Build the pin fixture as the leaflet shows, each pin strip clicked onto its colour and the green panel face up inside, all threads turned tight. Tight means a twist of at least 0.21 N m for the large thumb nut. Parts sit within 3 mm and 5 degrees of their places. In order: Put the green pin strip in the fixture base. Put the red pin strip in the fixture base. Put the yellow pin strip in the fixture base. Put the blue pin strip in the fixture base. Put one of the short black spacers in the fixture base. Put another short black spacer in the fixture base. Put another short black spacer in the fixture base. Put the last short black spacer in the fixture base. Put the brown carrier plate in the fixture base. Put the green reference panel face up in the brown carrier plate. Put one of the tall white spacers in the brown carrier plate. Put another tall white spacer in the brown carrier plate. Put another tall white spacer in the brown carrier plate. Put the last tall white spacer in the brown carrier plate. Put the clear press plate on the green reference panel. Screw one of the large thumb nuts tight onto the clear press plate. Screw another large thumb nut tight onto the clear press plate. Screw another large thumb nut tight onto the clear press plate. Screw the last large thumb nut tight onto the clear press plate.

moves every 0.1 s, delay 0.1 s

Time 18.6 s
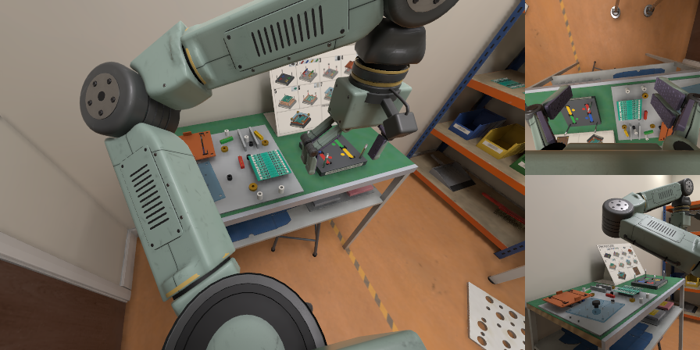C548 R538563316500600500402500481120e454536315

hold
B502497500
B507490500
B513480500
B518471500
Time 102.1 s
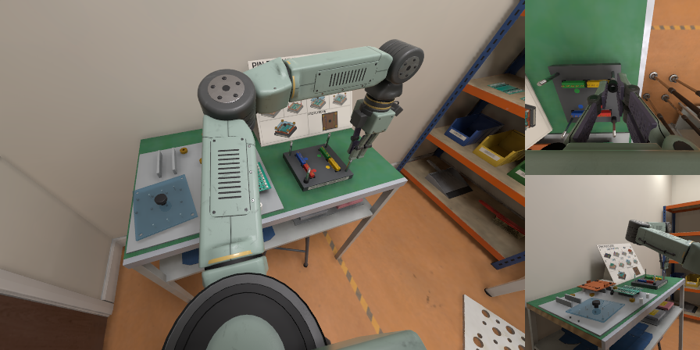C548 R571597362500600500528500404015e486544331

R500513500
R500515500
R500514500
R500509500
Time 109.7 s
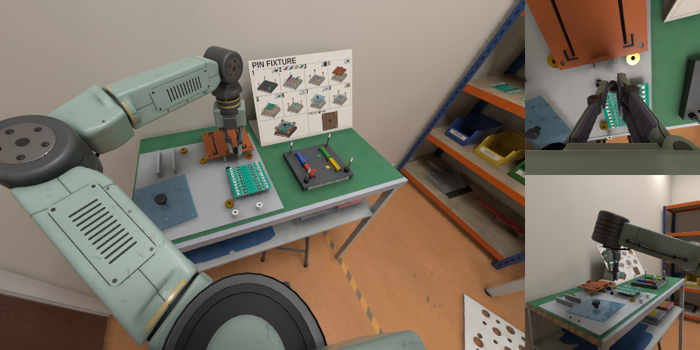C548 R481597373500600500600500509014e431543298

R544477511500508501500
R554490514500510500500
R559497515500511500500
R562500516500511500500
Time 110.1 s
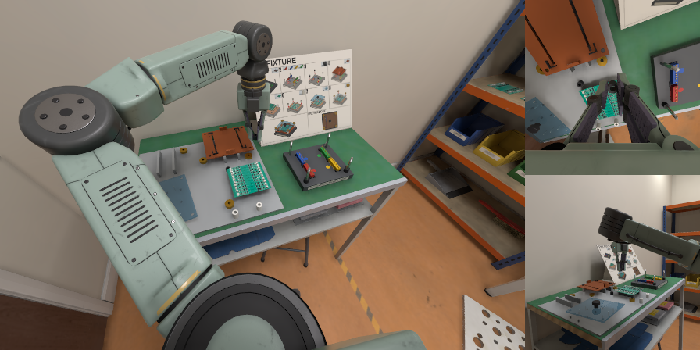C548 R502591378500600499600500495014e444540310

R562501515501511500500
R561501515501511499500
R562501515501511499500
R562500516500511499500
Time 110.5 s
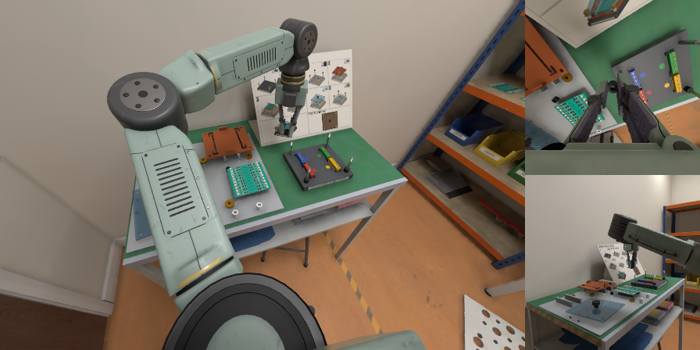C548 R527591385500600499598500480014e463541323

R561500515501511500500
R559500515501511500500
R555502514501510500500
R544506511501508500500
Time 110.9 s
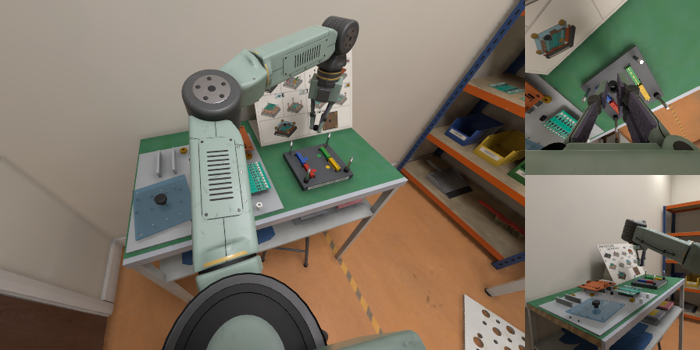C548 R551591391500600499594500465014e485544331

R533509509501506500500
R518510506501503499500
R507510503
R501506501
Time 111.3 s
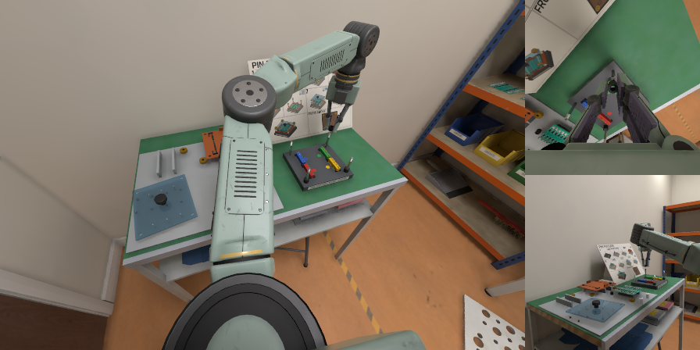C548 R561595393500600500592500460014e495547333

hold
hold
R500501500500500500507
R500503500
R500505500
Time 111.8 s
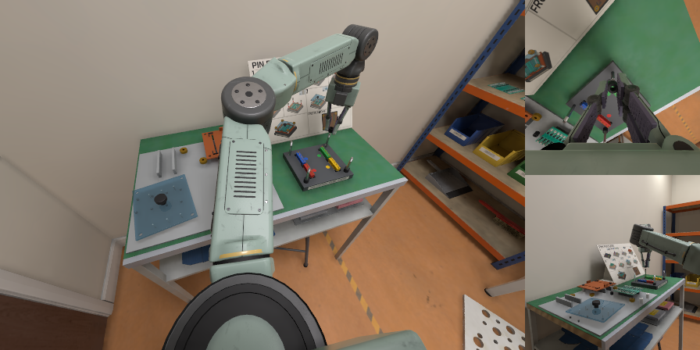C548 R561596393500600500592500460015e494548333

R500507500
R500510500
R500513500
R500515500
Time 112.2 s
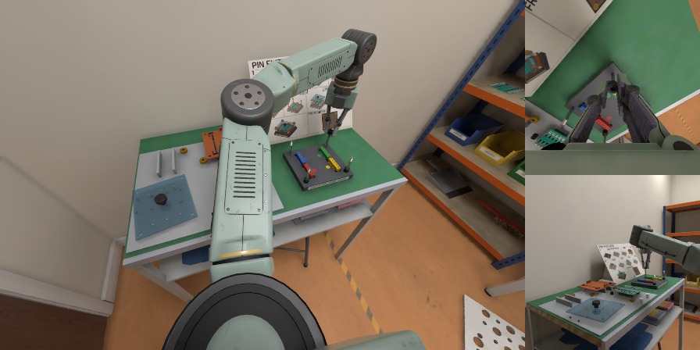C548 R561599393500600500592500460015e493549334

R500514500
R500509500
hold
hold
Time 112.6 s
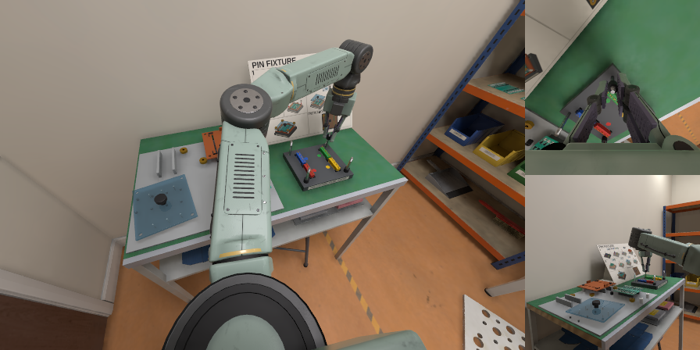C548 R561604393500600500592500460015e493551334

hold
R500505500
R500510500
R500513500
R500513500
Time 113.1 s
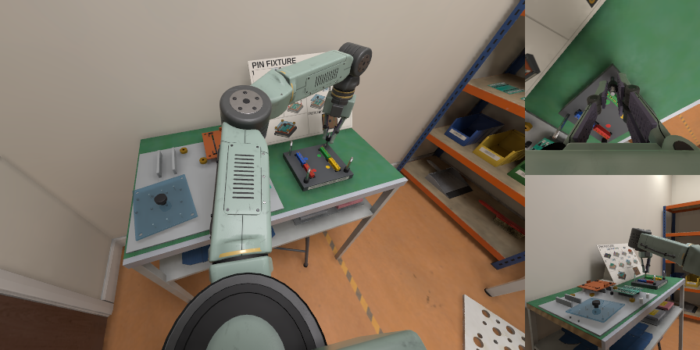C548 R561606393500600500592500460015e492552334

R500513500
R500512500
R500511500
R500509500
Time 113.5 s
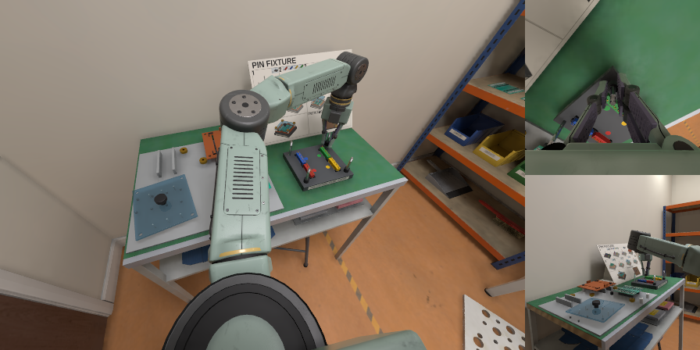C548 R561612393500600500592500460015e492555335

R500505500
hold
hold
R500500500500500500510
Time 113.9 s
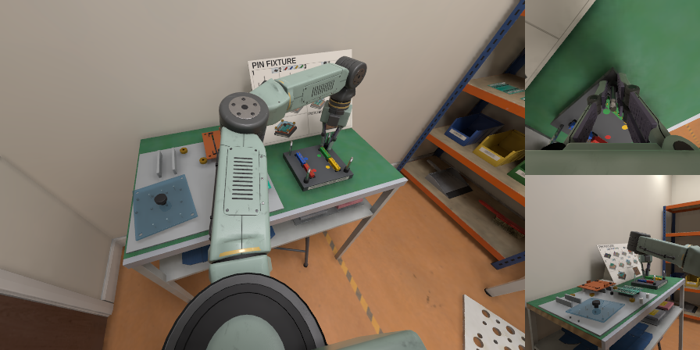C548 R561613393500600500592500460015e491555335

R500498500
R500488500
R500476500
R501464500
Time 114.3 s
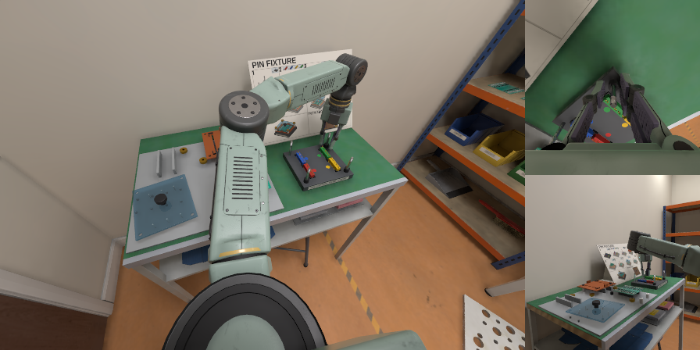C548 R561608393500600500592500460025e492553335

R500457499500501500500
R497455499500503500500
R492458498500506500500
R483469495500513501500
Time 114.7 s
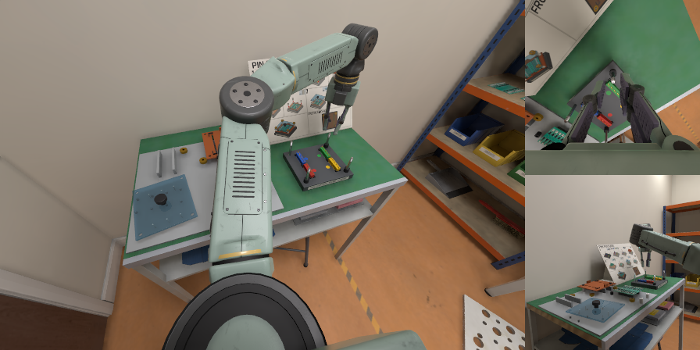C548 R560591393501600500590500456025e494545332

R472481492500522501500
R459492488499531500500
R450498486499538500500
R443500484500544500500
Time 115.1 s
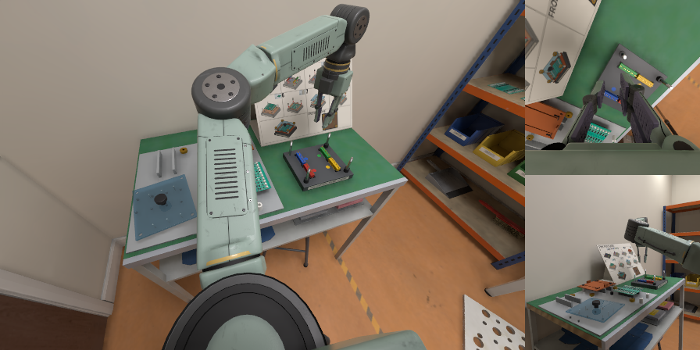C548 R544586388500600500565500424025e478543329

R442501483500546500500
R442501482499546500500
R442501482499546500500
R441501483499546501500e453515478
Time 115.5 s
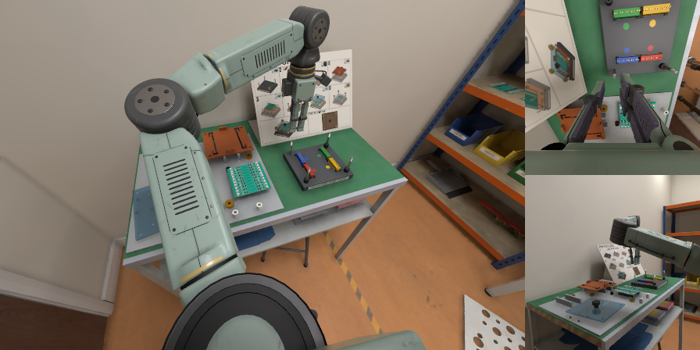C548 R521586381501600501505501400025e455545321

R441503483500546501500e455514475
R442509483499545501500e457507469
R442517483499545500500e458509467
R442527483499546500500e460510464
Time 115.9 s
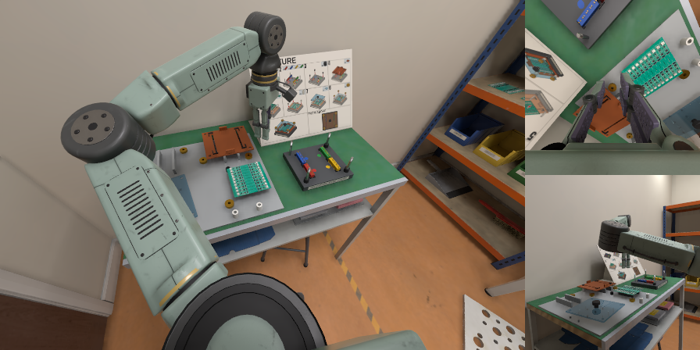C548 R496589374500600501444501417025e437550309

R444536483500545500500e463515464
R450538485500540501500
R459535488500533501500
R473525492499522501500
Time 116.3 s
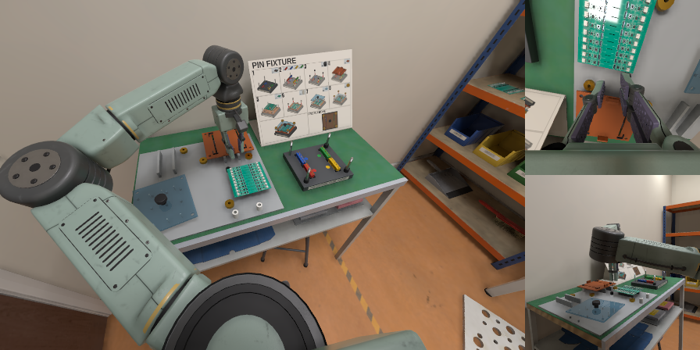C548 R476604368500600501408500460025e423558295

R483515495499513500500
R493506498500506500500
R497503499
hold
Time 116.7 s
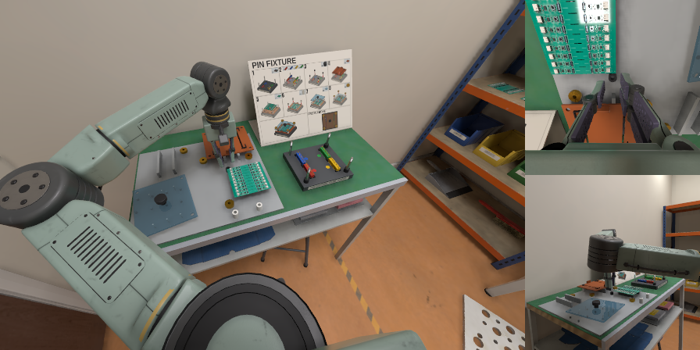C548 R471608366500600500404500472025e421561292

hold
R501504501500505500500
R501509501500509500500
R501517501500508500500
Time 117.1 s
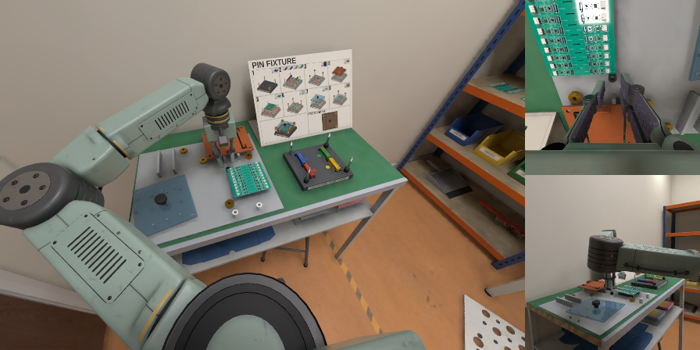C548 R472610366500600500402500478025e421562293

R500522500
R500520500
R500513500
R500506500
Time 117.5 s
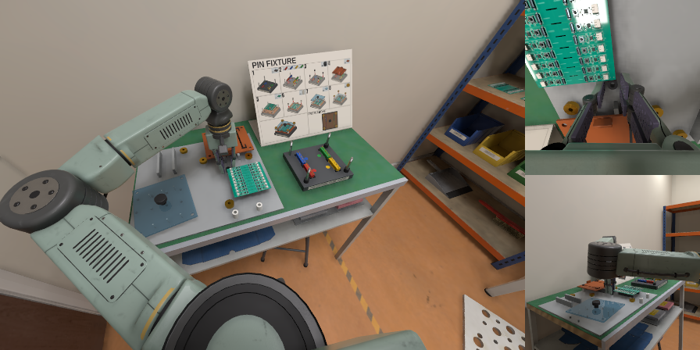C548 R472617366500600500402500481025e420566292

hold
hold
hold
R500500500500500500475
hold
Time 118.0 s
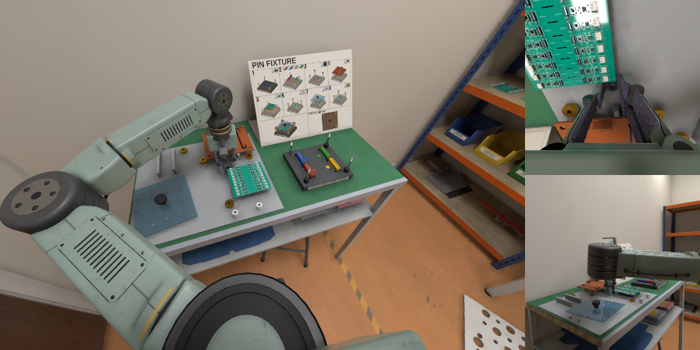C548 R471618366500600500402500481024e420566292

hold
hold
hold
hold
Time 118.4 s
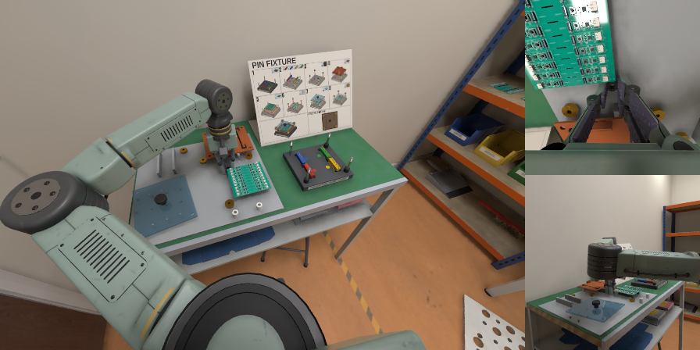C548 R471618366500600500402500481016e420566292

hold
hold
R500496500
R500490500
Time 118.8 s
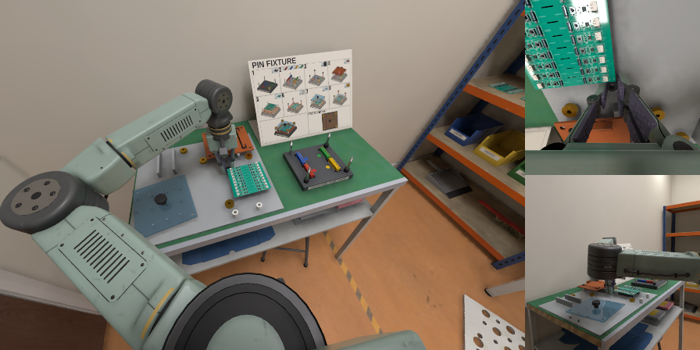C548 R471617366500600500402500481015e420566292

R500479500
R501467500
R505458501500498500500
R511454503500496500500e512461504
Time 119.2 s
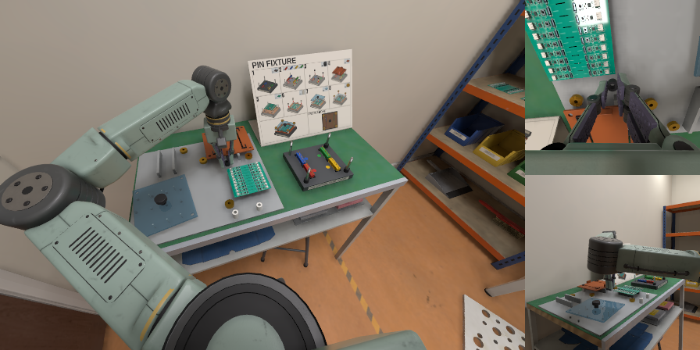C548 R472605367500600500402501480015e422560293

R522461506499492500500e518460510
R534472510500488500500
R545485514500483500500
R553494516500480500500
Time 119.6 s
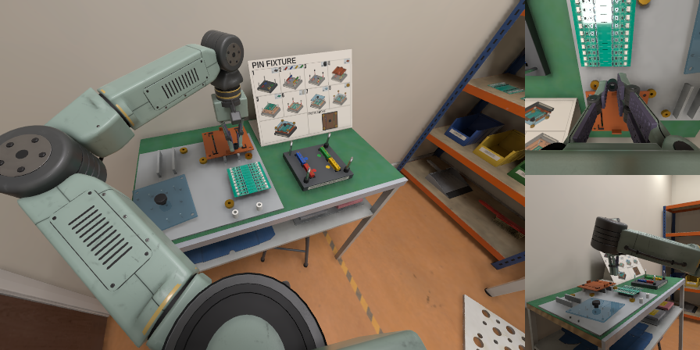C548 R485592370500600500407500464015e430547300

R558498517500479500500e534496536
R559500517500478500500e537498535
R558501517500478500500
R555501516501479500500
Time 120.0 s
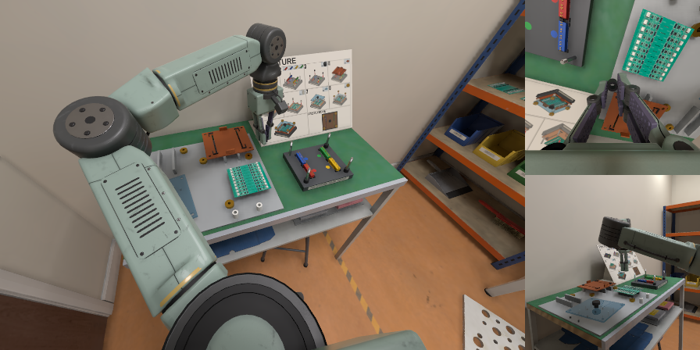C548 R509592377500600499422499437015e446545314

R547502514501483500500
R536505510501487499500
R522508507501491499500
R511508504
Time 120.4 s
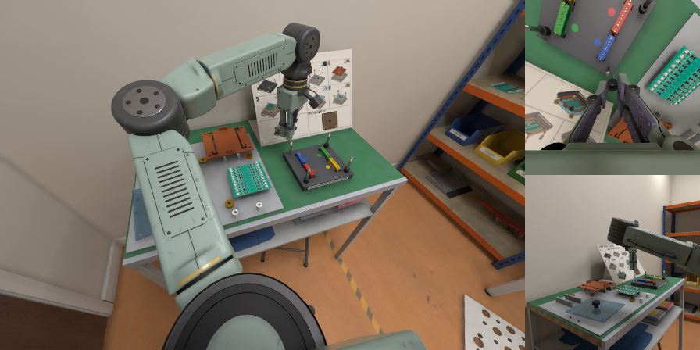C548 R524594382500600500436500423015e458544322

R504506501
R501503500500500500500
hold
hold
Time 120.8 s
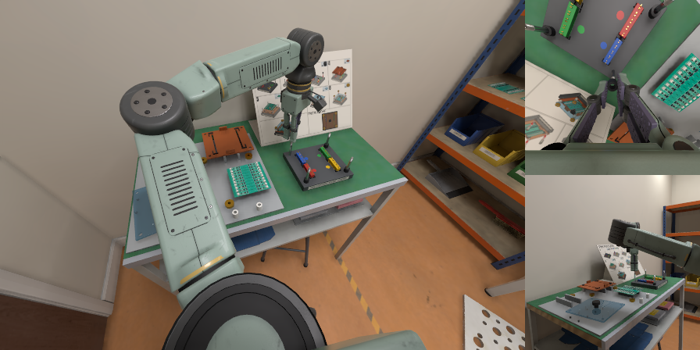C548 R525595382500600500437500422015e458545323

hold
R499501499500500500507
R499503499
R499505499
R500507500
